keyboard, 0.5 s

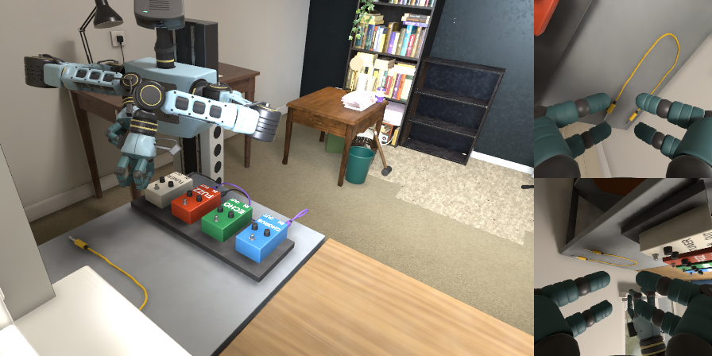R -360 444 875, 15 60 -79, 98 0 18, 24, tips 19 -20 109, 19 20 109, -19 20 109, -19 -19 109. L -283 442 665, -13 89 -44, 7 -44 -90, 23, tips 19 20 109, 19 -20 109, -19 -20 109, -19 20 109. Base. Camera 1324, 3 50 86, 100 -6 0

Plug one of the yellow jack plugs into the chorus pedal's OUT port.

L> a70 f73 s30 i15 e21 l11
